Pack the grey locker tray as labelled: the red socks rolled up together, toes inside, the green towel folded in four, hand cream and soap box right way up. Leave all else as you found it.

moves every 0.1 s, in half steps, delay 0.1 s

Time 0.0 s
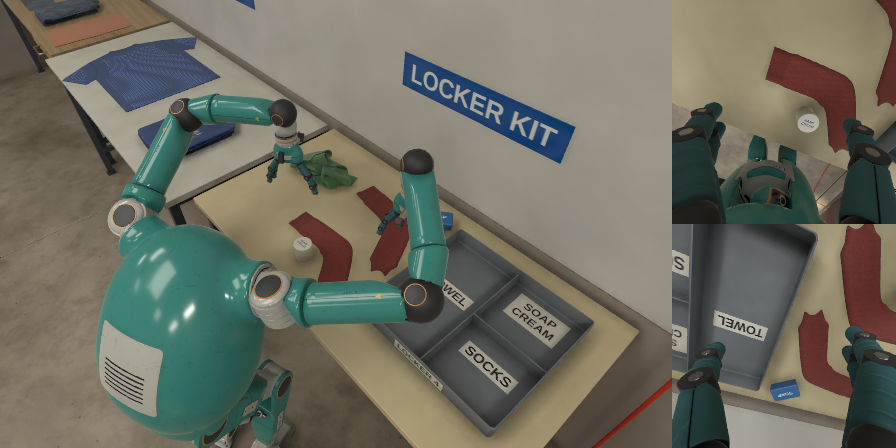C547 R540714439500600500412500547126t500425646i512574647m488574647e536684370 L461713495500600500589500455126t500575645i512426647m488426647e390666514

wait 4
R501500499500498500500
R504502499
R504502499500496500500
R504502499501496499500
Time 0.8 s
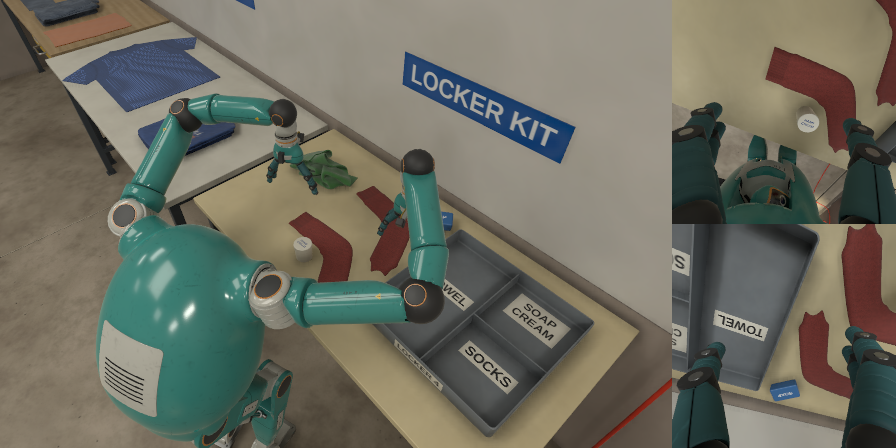C547 R541714438500600500411500546126t500425646i512574647m488574647e536684370 L461713495500600500589500455126t500575645i512426647m488426647e390666514

R504502499501496499500
R506502497501496499500
R507504499500494500500
R507504499500494500500e503506500
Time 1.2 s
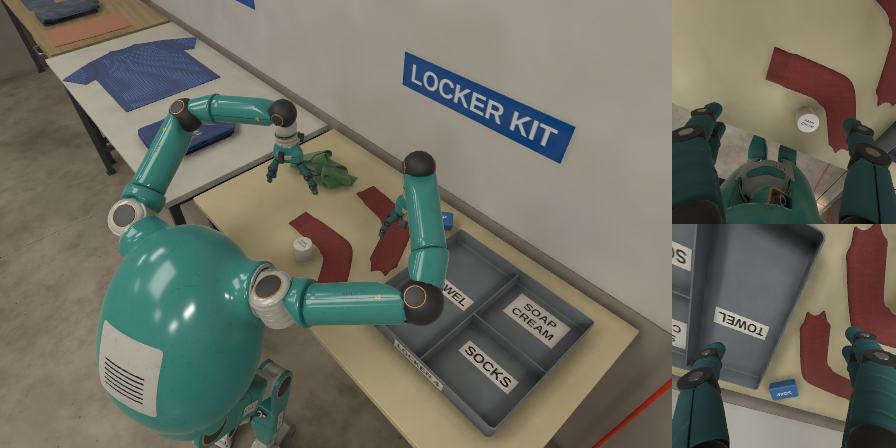C547 R542715438501600501410500543126t500425646i512574647m488574647e536684369 L461713495500600500589500455126t500575645i512426647m488426647e390666514

R508504500501494499500e504512499
R510504499503492500500
R508506497503492500500
R508508497500492500500
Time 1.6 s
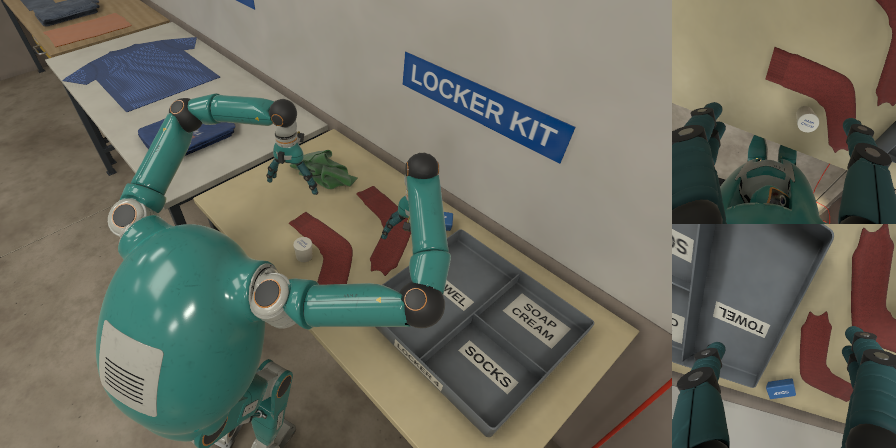C547 R544716438500600502407500537126t500425646i512574647m488574647e536685368 L461713495500600500589500455126t500575645i512426647m488426647e390666514

R510508499500492500500e504510501
R511508500503490500500e504514499
R511508500503490500500e503512497
R511510500501490501500e503512497
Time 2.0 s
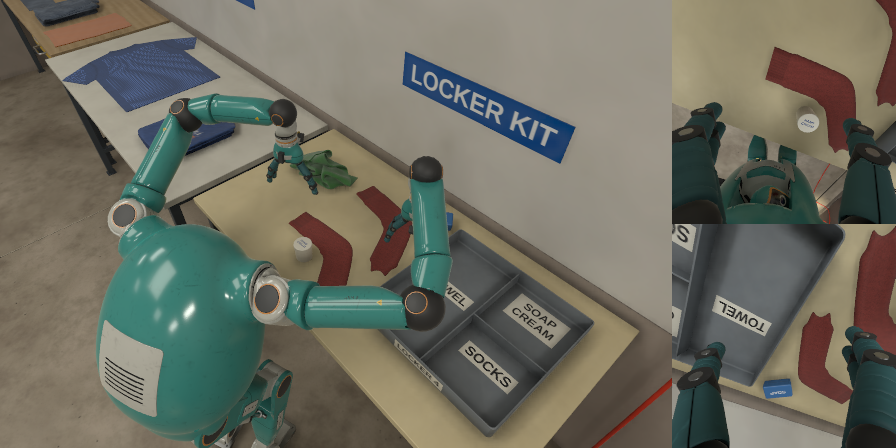C547 R546717438500600503405499531126t500425646i512574647m488574647e537687368 L461713495500600500589500455126t500575645i512426647m488426647e390666514

R510510501503488500500e504512501
R510510504503486500500e504512501
R510514504503486500500e504512501
R511514506503486500500e504514501
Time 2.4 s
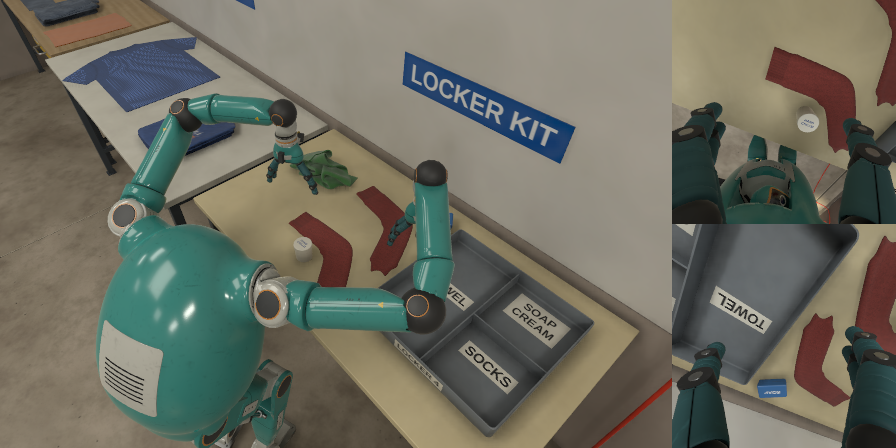C547 R548720438499600505402498522126t500425646i512574647m488574647e537690368 L461713495500600500589500455126t500575645i512426647m488426647e390666514

R510514507501486501500e506514506
R509514508501486501500e506514506
R509514511504484501500e506514506
R507516513504482501500e506516506
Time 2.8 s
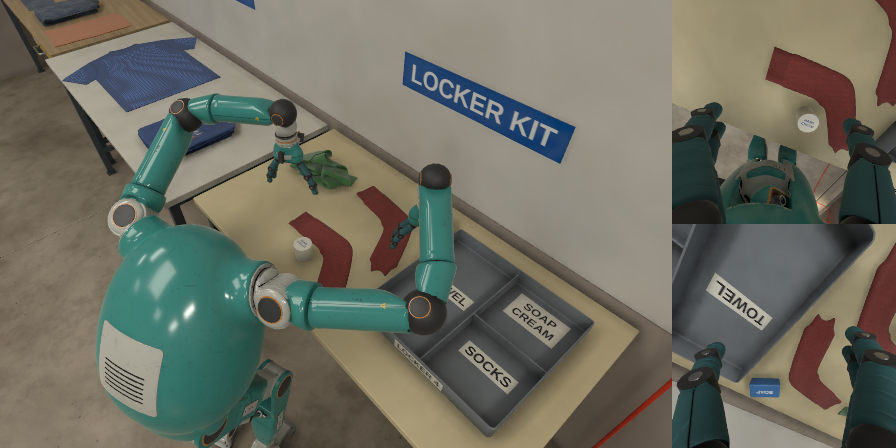C547 R550723440498600506401497511126t500425646i512574647m488574647e538693368 L461713495500600500589500455126t500575645i512426647m488426647e390665514

R507516516503482500500e507514513
R506514517501482501500e507514513
R504514518501482501500e509516517
R503514520503480500500e507512516
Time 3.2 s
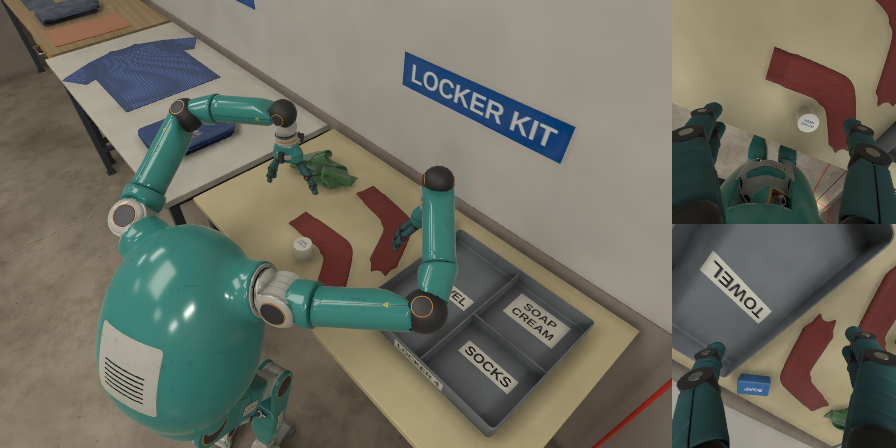C547 R552726443496600508400496497126t500425646i512574647m488574647e540696371 L461713495500600500589500455126t500575645i512426647m488426647e390666514

R501512521503480500500e507510518
R501512524503478500500e507512518
R499510527503478500500e507510521
R499510527501478499500e507506524
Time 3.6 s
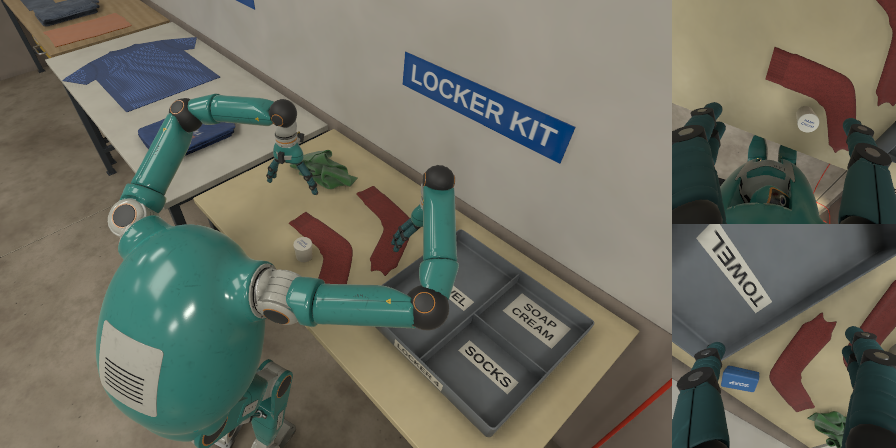C547 R552729448494599509402496481126t500425646i512574647m488574647e541698375 L461713495500600500589500455126t500575645i512426647m488426647e390666514

R499508527501478499500e507504527
R497506528503478497500e506504523
R496504530503478497500e504496524
R494502528500478497500e504494527
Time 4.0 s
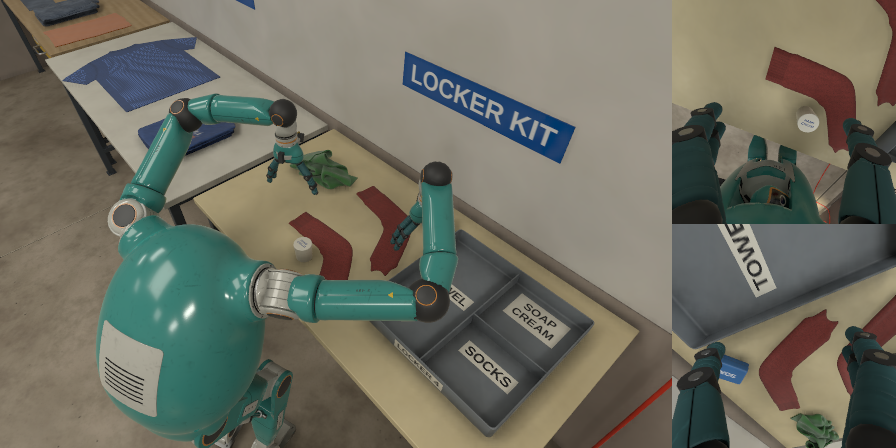C547 R551730454495599509406498465126t500425646i512574647m488574647e543699380 L461713495500600500589500455126t500575645i512426647m488426647e390666514

R496500527500478497500e504496527
R496498527501478496500e503492525
R497498525500480494500e501490521
R496496524500480494500e501488524
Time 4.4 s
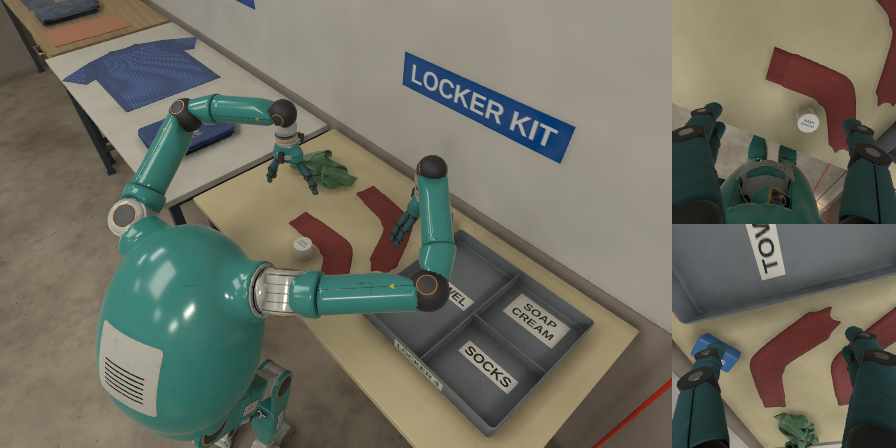C547 R550730460496600508413500450126t500425646i512574647m488574647e544698385 L461713495500600500589500455126t500575645i512426647m488426647e390666514

R497494523500480494500e500486520
R500494520497482494500e500488523
R503492517497482494500e500488523
R504490516496482493500e499484521
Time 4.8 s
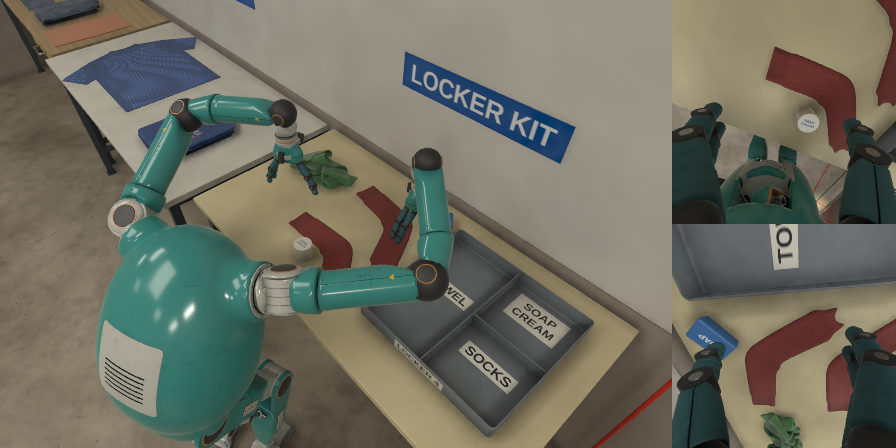C547 R550729465499600506421503438126t500425646i512574647m488574647e544696390 L461713495500600500589500455126t500575645i512426647m488426647e390666514

R504488513496484493500e499486521
R506488511494486494500e497482520
R509488508494486494500e497482517
R507484507494488492500e497484517
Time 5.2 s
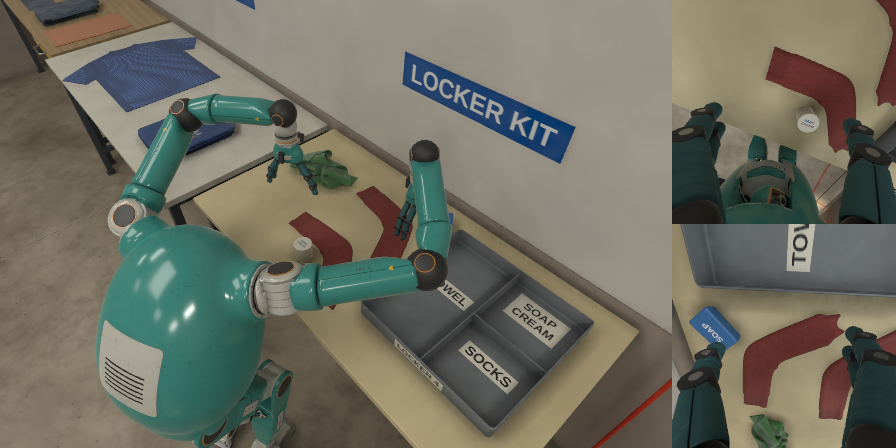C547 R551727467503600502430503429126t500425646i512574647m488574647e543692395 L461713495500600500589500455126t500575645i512426647m488426647e390666514

R507486507494488492500e497486517
R507486504494488494500e496482513
R508486503494490494500e496482513
R507484501494492494500e496484510
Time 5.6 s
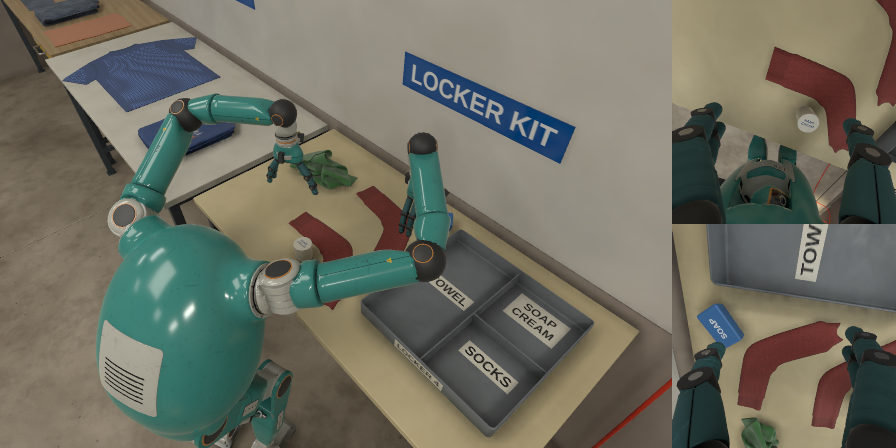C547 R553724468508600498437504423126t500425646i512574647m488574647e543689398 L461713495500600500589500455126t500575645i512426647m488426647e390666514

R506486503494492494500e496486510
R506486503496494493500e496486507
R507488501497494494500e497490508
R506488500497496497500e497492506
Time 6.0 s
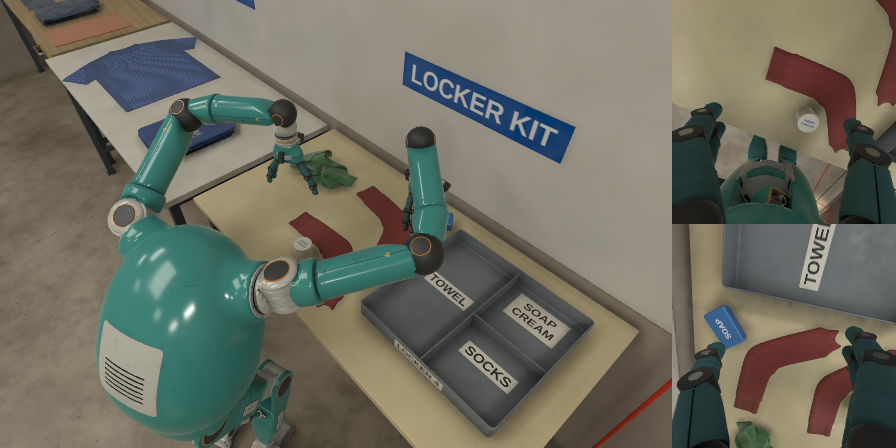C547 R555720469513599495441504419126t500425646i512574647m488574647e542685400 L461713495500600500589500455126t500575645i512426647m488426647e390666514

R503492500497496497500e497490506
R503492500497496497500
R503494500
R503496500499498499500
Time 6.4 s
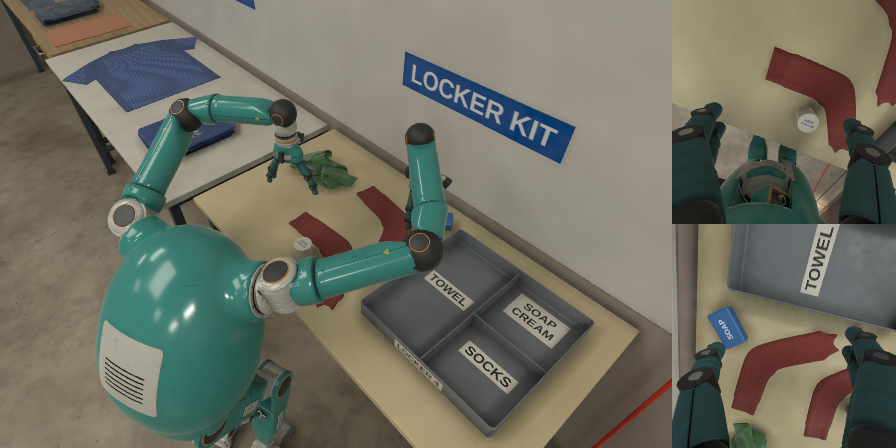C547 R556718469515599493443503418126t500425646i512574647m488574647e541684401 L461713495500600500589500455126t500575645i512426647m488426647e390666514

hold
hold
R503506508500498500500t500501500i500499500m500499500 L493504521t500498500i500502500m500502500
R509514517500496500500t500510500i500490500m500490500 L485506547t500490500i500510500m500510500
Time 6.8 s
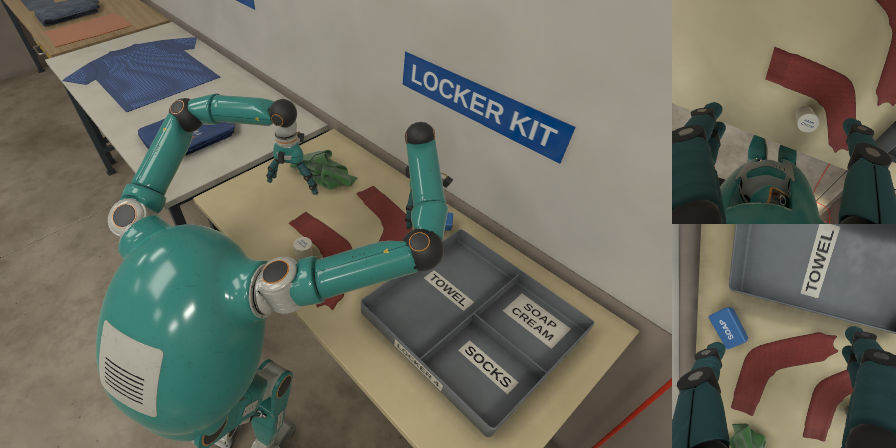C547 R556718469515599493444503417126t500425646i512574647m488574647e541684402 L461713495500600500589500454126t500575645i512426647m488426647e390666514

R514524528499490499500t500512500i500488500m500488500 L472512579t500488500i500512500m500512500
R518530538499486499500t500511500i500489500m500489500 L463514602500498500500t500489500i500511500m500511500
R521534544499486499500t500508499i500490499m500490499 L459516615t500492500i500511500m500511500
R521534544499486499500t500506500i500489500m500489500 L458518619500498500500t500494500i500511500m500511500
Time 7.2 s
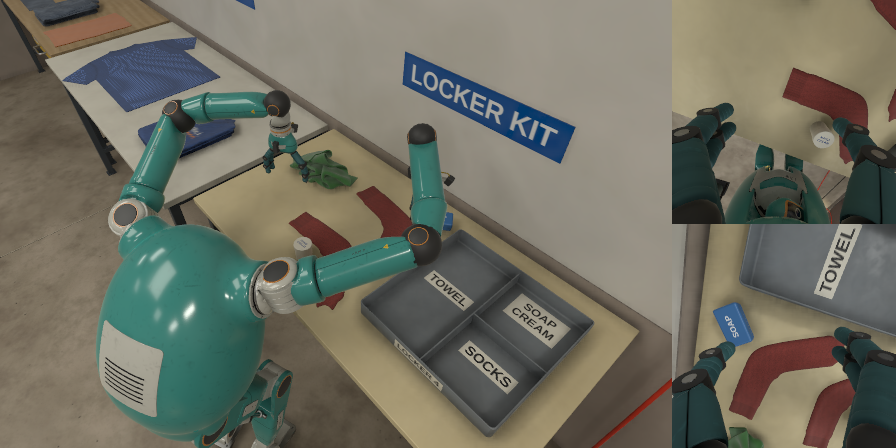C547 R559723476516598494451502413106t500438646i512561647m488561647e541685407 L455715514500600500589500455106t500562646i512439647m488439647e383669519

R521534544499486499500t500506500i500490500m500490500 L458518622t500494500i500511500m500511500
R521536544499484499500t500506500i500495500m500495500 L458516622t500494500i500511500m500511500e468520516
R524536544499484499500t500505500i500501500m500501500 L459516620501498499500t500493500i500511500m500511500e475514511
R523534542499486499500t500504501i500494500m500494500 L458518619t500493500i500510500m500510500
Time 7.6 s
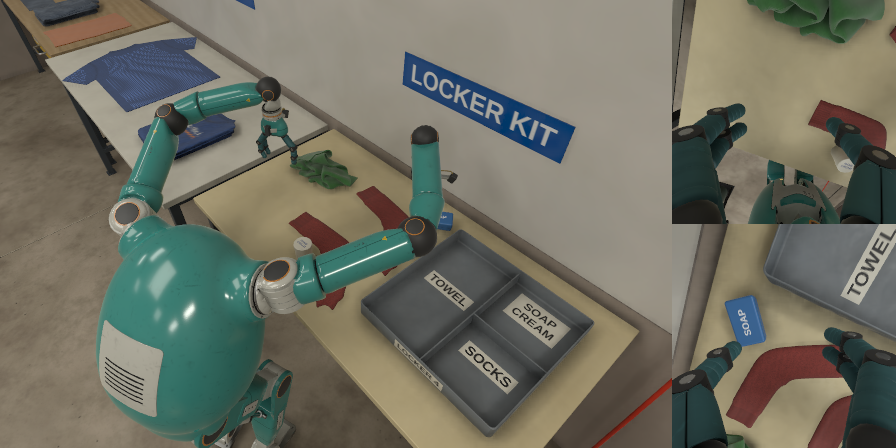C547 R564731485518598494461501408089t500445646i512551647m488551647e540688416 L445719540500600499590500456086t500555646i512452647m488452647e374675524

R521534544499486499500t500499500i500499500m500499500 L458518619t500492500i500504500m500504500
R521534544499484499500t500501500i500500499m500500499 L458518619501498501500t500491500i500504500m500504500
R520532540500486500500t500512499i500493500m500493500 L463516608t500491500
R518528532500488500500t500503499i500501500m500501500 L471514592t500497499i500506499m500506499
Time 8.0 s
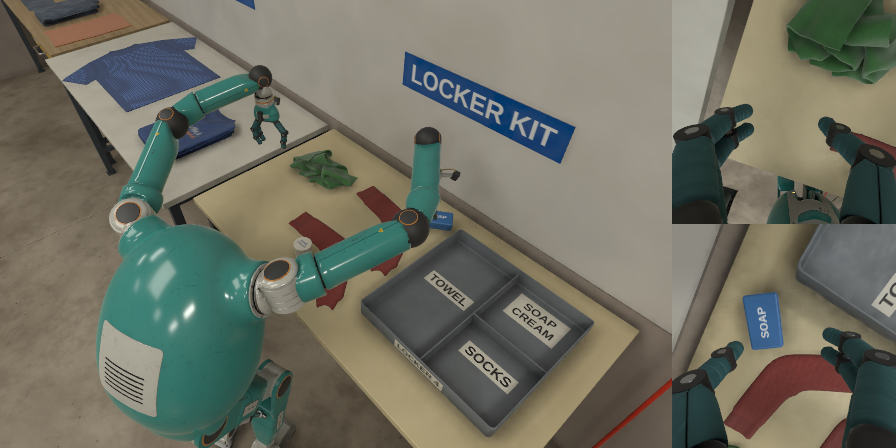C547 R569738494519598494472500404086t500447646i512550647m488550647e538692425 L435723565500600499590500457069t500546646i512459647m488459647e373679526

R513518521i500501500m500501500 L480508562t500501500i500501500m500501500
R507510513500496497500 L490504535t500496500i500503500m500503500
R503504506t500498500 L496502516t500497500i500498500m500498500
hold
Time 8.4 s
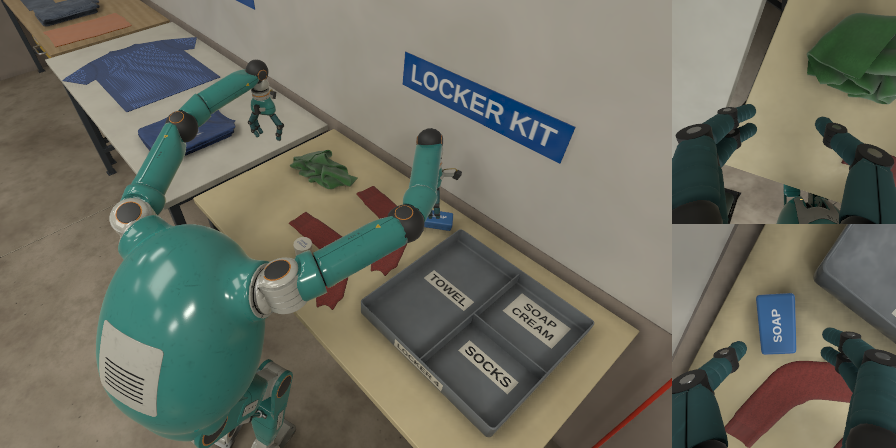C547 R571742499519598495477500403083t500450645i512549647m488549647e536694431 L431725577500600499590500457063t500542646i512462647m488462647e380682526

hold
hold
R507526504
R516554507
R518564507
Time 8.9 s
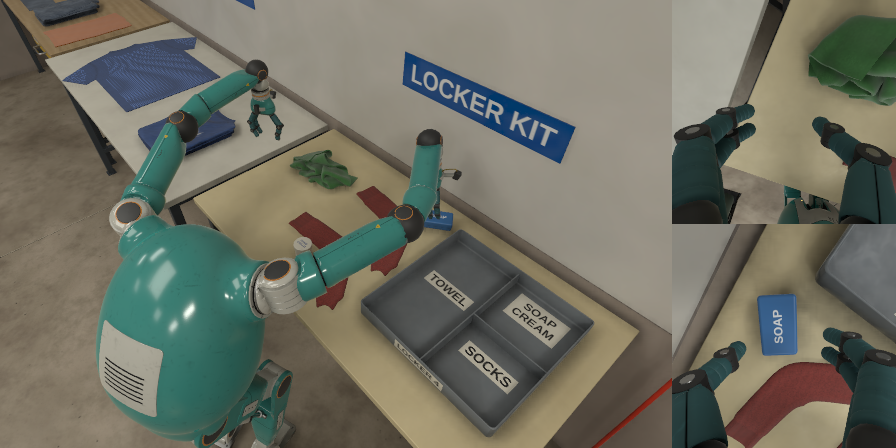C547 R572744499520598495476500403084t500449645i512550646m488550646e536695432 L431725577500600500590500457063t500540646i512460647m488460646e380682526

R516560504
R511554500
R508546497
R504526499
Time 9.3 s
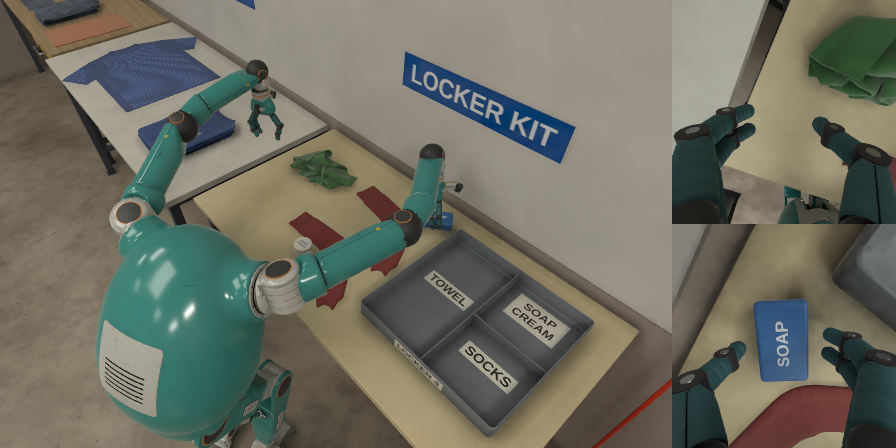C547 R575757500520598495476500403084t500449645i512550646m488550646e536701434 L431725577500600500590500457063t500540646i512460646m488460646e380682526

hold
hold
R500500500
Rt500505500i500496500m500496500
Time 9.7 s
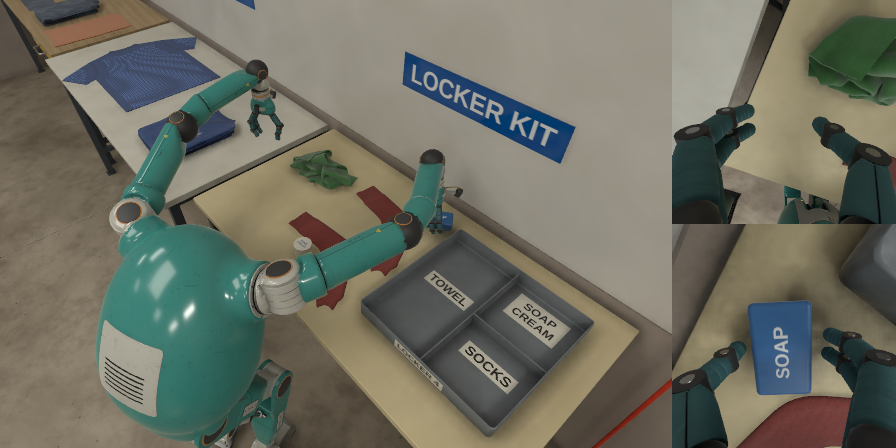C547 R576760500520598495477500403084t500449645i512550646m488550646e536702433 L431725577500600500590500457063t500540646i512460646m488460646e380682526

Rt500513500i500488500m500488500
Ri500488500m500488500
Ri500488500m500488500
Rt500506500i500488500m500488500
Rt500499500i500499500m500499500
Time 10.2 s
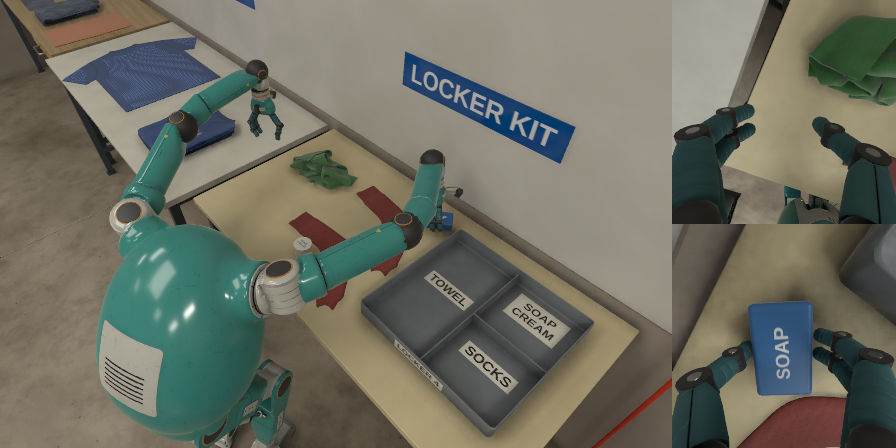C547 R576760500520598495477500403061t500461645i512538647m488538647e536702433 L431725577500600500590500457063t500540646i512460646m488460646e380682526

Rt500508499i500496499m500496499
Rt500521496i500488498m500489498
Rt500531491i500479495m500479495
Ri500479495m500479495
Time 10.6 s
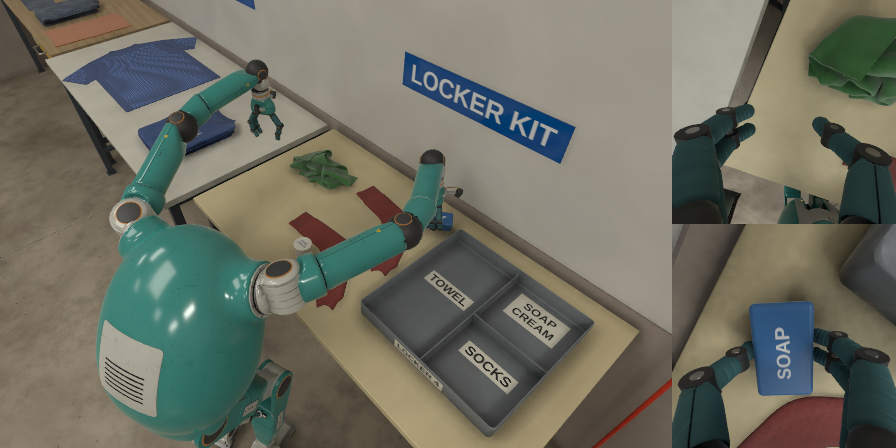C547 R576760500520598495477500403055t500464645i512535646m488535646e536702433 L431725577500600500590500457063t500540646i512460646m488460646e380682526

R500496500t500530490i500475494m500475494
R500478500t500529491
R500454500
R500432500
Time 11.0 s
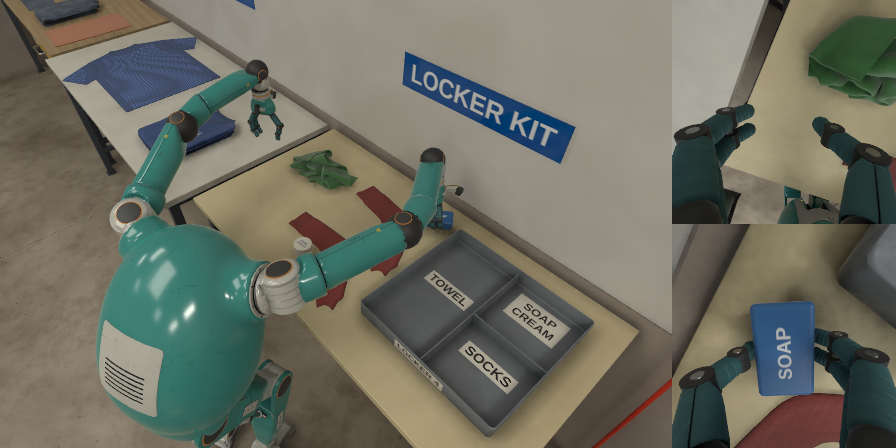C547 R576757500520598495477500403054t500465645i512535646m488535646e536702433 L431725577500600500590500457063t500540646i512460646m488460646e380682526

R500424500
R500436500
R499456499500498500500
R499476499
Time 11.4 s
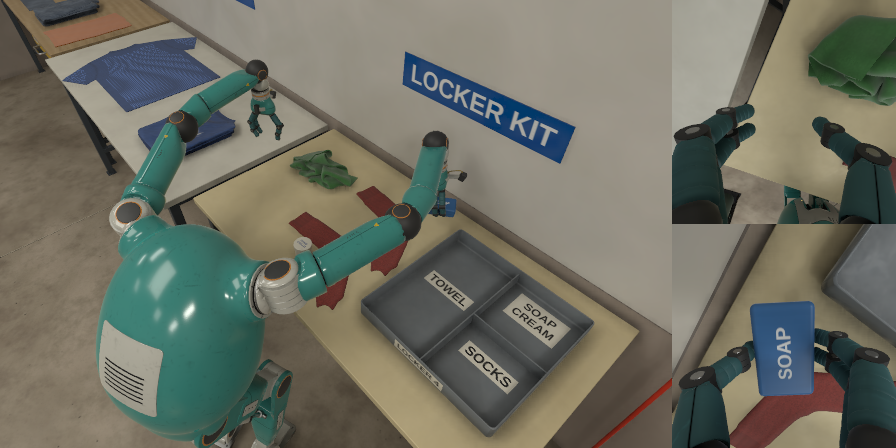C547 R576743500520598495477500403054t500465645i512535646m488535646e535696434 L431725577500600500590500457063t500540646i512460646m488460646e380682526

hold
hold
hold
R511482477e506482477
R523466449500496500500e518478450
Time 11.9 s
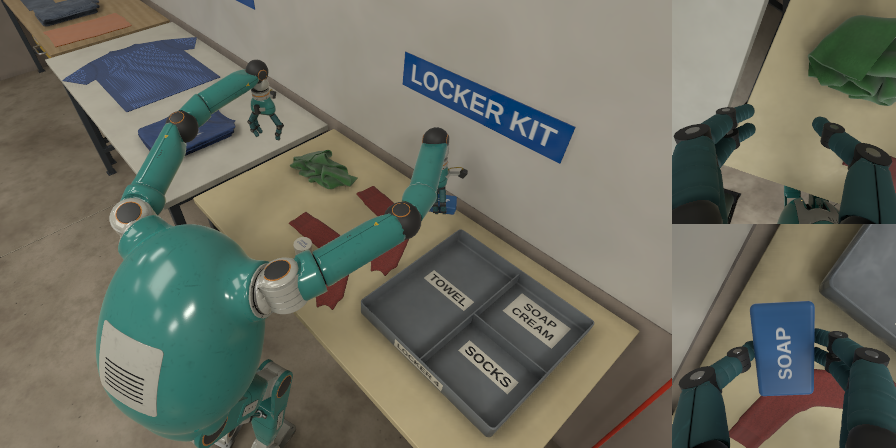C547 R576741500520598496477500403054t500465645i512535646m488535646e535694434 L431725577500600500590500457063t500540646i512460646m488460646e380682526

R537468415500486500500e531484415
R545482392500476500500e535490391
R551492381500470500500e529492383
R551496381501468501500e517490381
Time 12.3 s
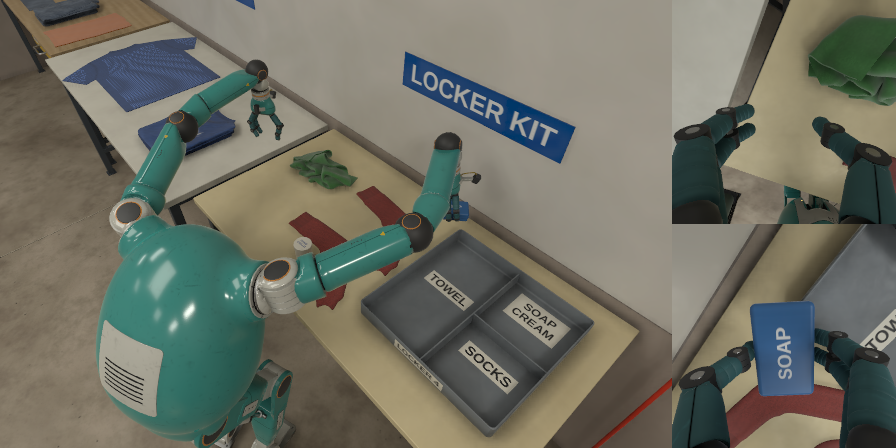C547 R583736483520598497487500401054t500465645i512535646m488535646e540691418 L431725577500600500590500457063t500540646i512460646m488460646e380682526

R549498380501468501500e510494391
R551498381500468500500e500496398
R551498381500468500500e494492410
R549498383499468501500
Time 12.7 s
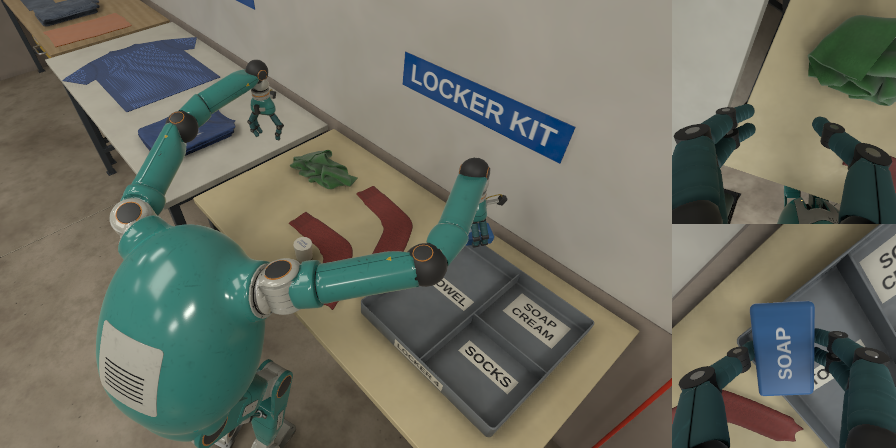C547 R594736457520598503511500401054t500465645i512535646m488535646e543689393 L431725577500600500590500457063t500540646i512460646m488460646e380682526

R551500381497466500500 L500500500
R551500381500466500500
R551498381500468500500
R551498381500468500500
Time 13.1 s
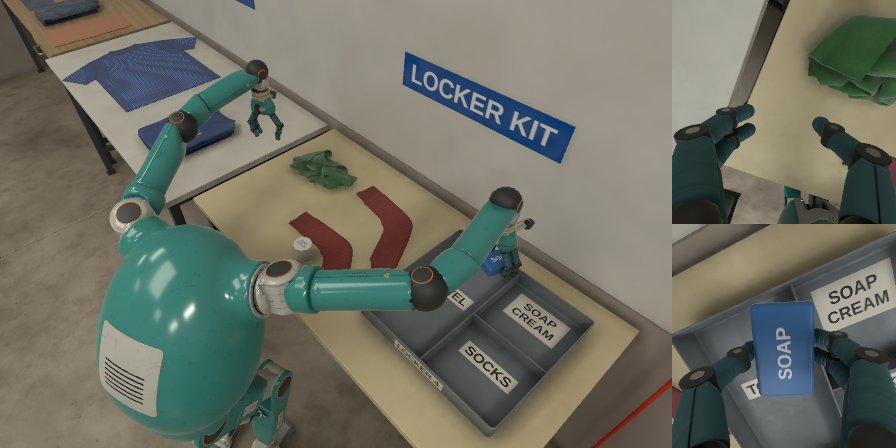C547 R605736432518598507535500406054t500465645i512535646m488535646e540687377 L431725577500600500590500457063t500540646i512460646m488460646e380682526

R549502383500468500500
R548512387500468497500
R538540411500474497500
R528568441499482499500
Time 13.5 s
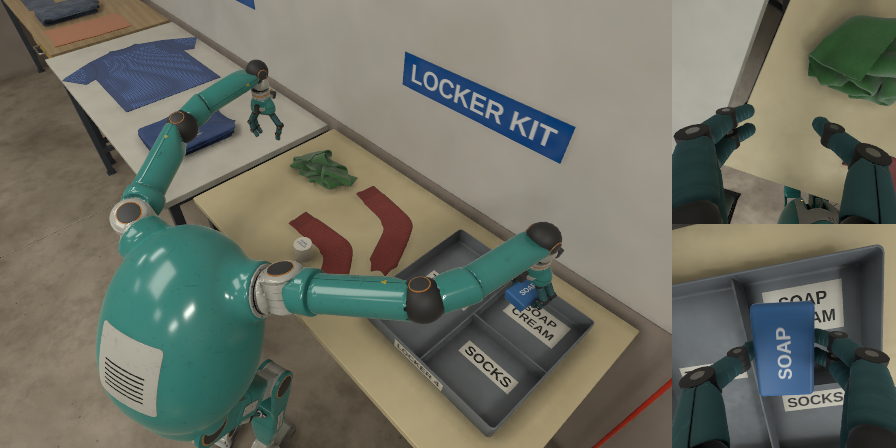C547 R616737406516598511556500417054t500465645i512535646m488535646e538687371 L431725577500600500590500457063t500540646i512460646m488460646e380682526

R515572470
R504558490
R499544499500500500500
R499538501
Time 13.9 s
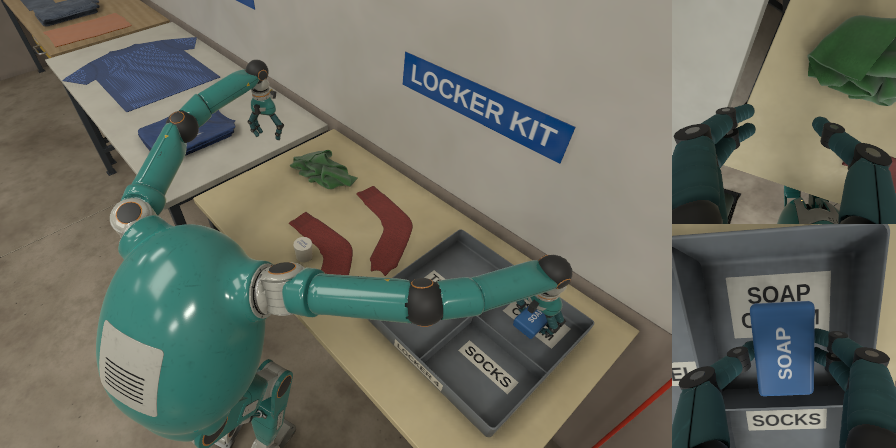C547 R620751398516598512562500422054t500465645i512535646m488535646e538689371 L431725577500600500590500457063t500540646i512460646m488460646e380682526

R500536503
R500532500
R500518500
R500506500
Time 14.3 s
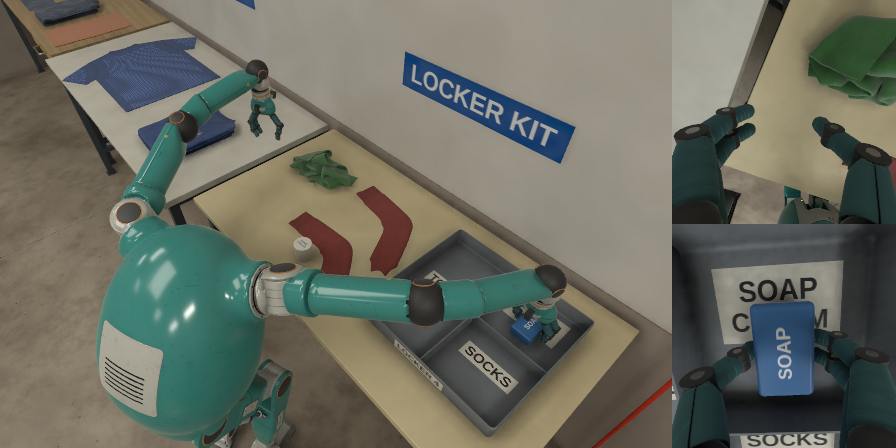C547 R619759398516598512563500422054t500465645i512535646m488535646e539690372 L431725577500600500590500457063t500540646i512460646m488460646e380682526

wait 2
Rt500515497i500487498m500487498
Rt500501500i500499500m500499500
Rt500498500i500501500m500501500
Rt500498500i500503500m500503500
Rt500497500i500504500m500504500
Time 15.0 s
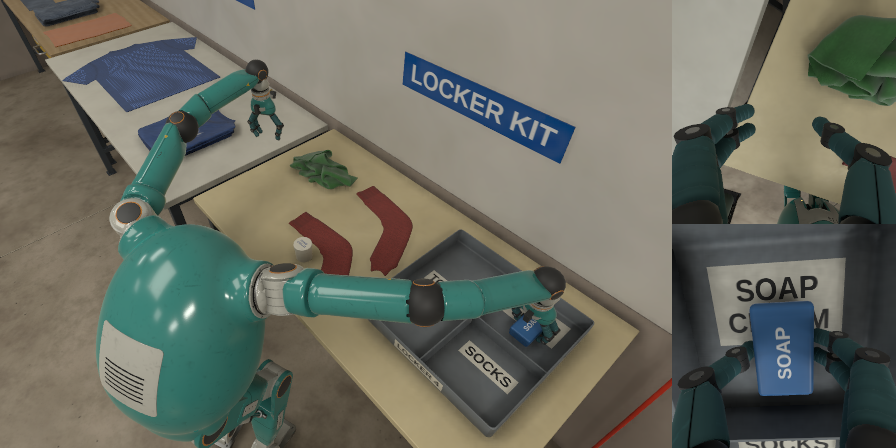C547 R619759398516598512562500422057t500462645i512537647m488536646e539690372 L431725577500600500590500457063t500540646i512460646m488460646e380682526

Rt500493500i500508500m500508500
Ri500506500m500506500
hold
hold
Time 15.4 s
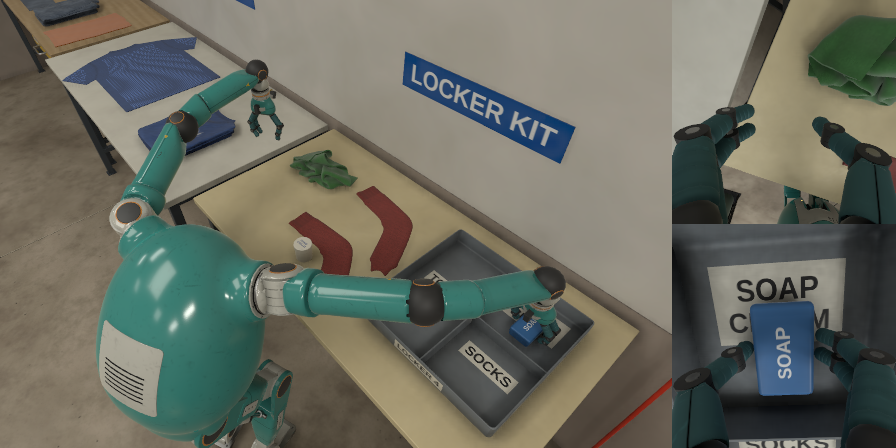C547 R619759398516598512563500422069t500457645i512543647m488543647e539690372 L431725577500600500590500457063t500540646i512460646m488460646e380682526

hold
R497486497
R492458494
R489426494
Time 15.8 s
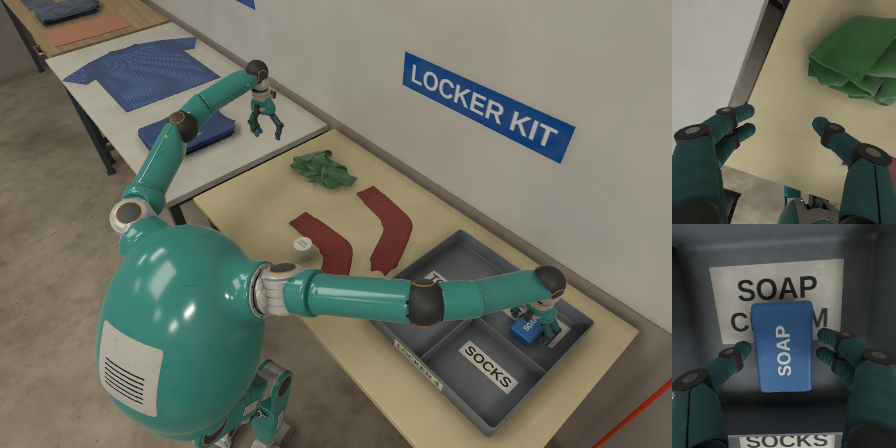C547 R619757398515598512562500422072t500455645i512544646m488544646e539690372 L431725577500600500590500457063t500540646i512460646m488460646e380682526

R486402497500502500500
R469410514500508500500
R441442537499516501500e474484455
R421470557499522501500
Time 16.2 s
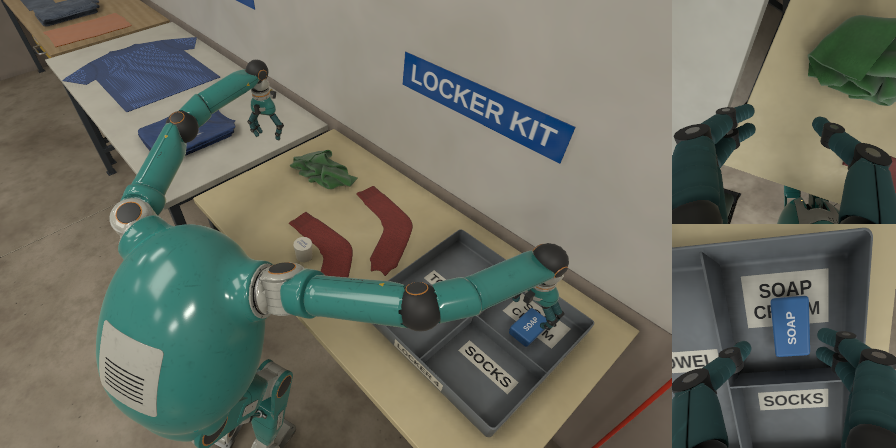C547 R614739400516598512559500419072t500455645i512544646m488544646e535685366 L431725577500600500590500457063t500540646i512460646m488460646e380682526

R408486567501526501500
R403496570500528503500
R401498571500528503500
R401498571500528503500
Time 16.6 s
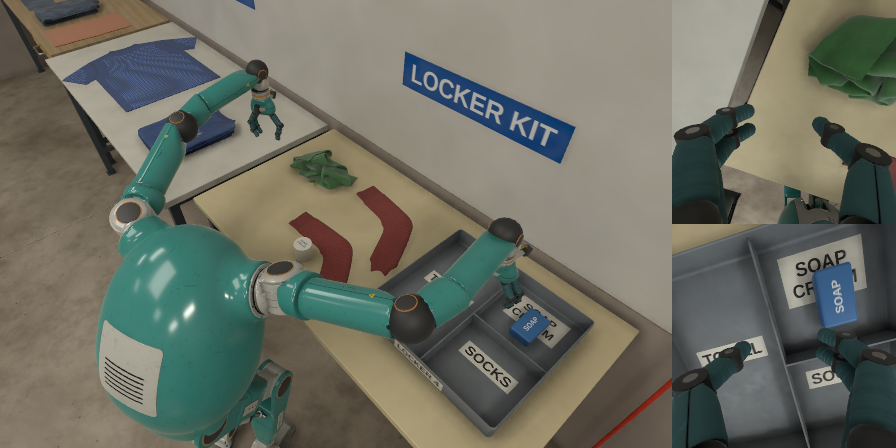C547 R594736414518598508543500410072t500455645i512544646m488544646e530682358 L431725577500600500590500457063t500540646i512460646m488460646e380682526

R401498571500530503500e501500504
R400498572501530504500e510506513
R400498572503530503500e517506525
R401496571501530501500e521504535
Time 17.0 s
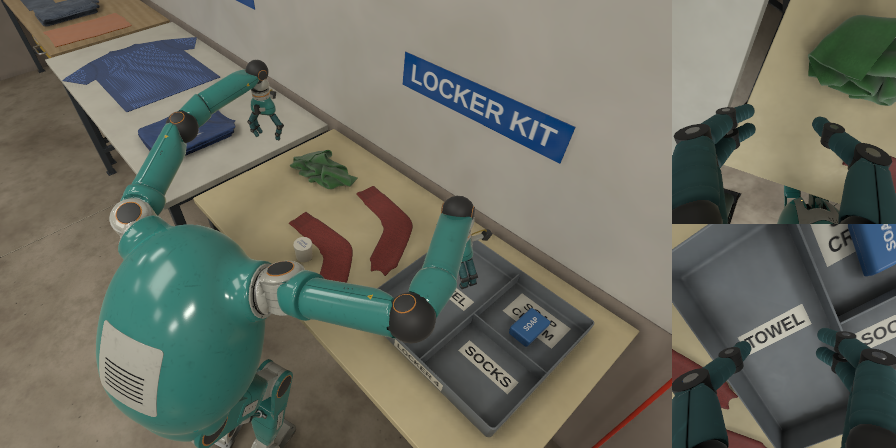C547 R572736429518598505522501402072t500455645i512544646m488544646e530681358 L431725577499600500590500457063t500540646i512460646m488460646e380682526

R401498571500528503500e528512548
R403498572500528503500
R403498572500530503500
R403498572501530504500
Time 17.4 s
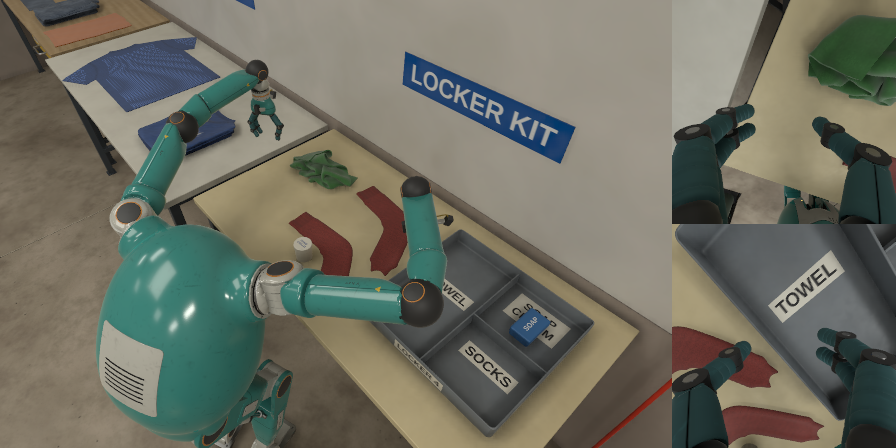C547 R551735445518598501501501400072t500455645i512544646m488544646e535683368 L431725577499600500590501457063t500540646i512460646m488460646e380682526

R403496572501530504500
R401496571500530503500e526520607
R398498571500528503500e516514615
R398498565501528501500
